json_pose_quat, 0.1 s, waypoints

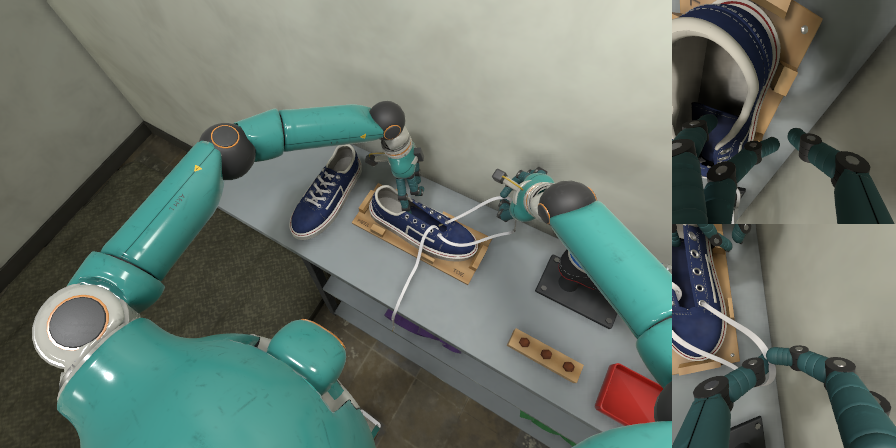R 631 -149 952, 46 30 -83, 88 -8 46, 14, tips 0 -17 146, 12 -8 134, -12 37 146. L 609 45 863, 13 -28 -95, 93 37 2, 38, tips 0 12 145, 12 -75 146, -12 -12 146. Base. Camera 144 -131 1693, 31 31 -90, 54 -84 -10
{"right": {"position": [0.631, -0.149, 0.952], "rotation": [0.058, 0.679, 0.675, 0.283], "gripper": 0.014, "thumb": [0.000, -0.017, 0.146], "index": [0.012, -0.008, 0.134], "middle": [-0.012, 0.037, 0.146]}, "left": {"position": [0.609, 0.045, 0.863], "rotation": [0.134, 0.557, 0.816, -0.080], "gripper": 0.038, "thumb": [0.000, 0.012, 0.145], "index": [0.012, -0.075, 0.146], "middle": [-0.012, -0.012, 0.146]}, "base": [0.000, 0.000, 0.000]}

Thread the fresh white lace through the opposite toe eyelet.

{"right": {"position": [0.630, -0.151, 0.952], "rotation": [0.057, 0.703, 0.656, 0.267], "thumb": [0.000, -0.016, 0.146], "index": [0.012, -0.008, 0.133], "middle": [-0.012, 0.038, 0.146]}, "left": {"position": [0.610, 0.045, 0.864], "gripper": 0.036, "thumb": [0.000, 0.013, 0.146], "index": [0.012, -0.069, 0.148]}}
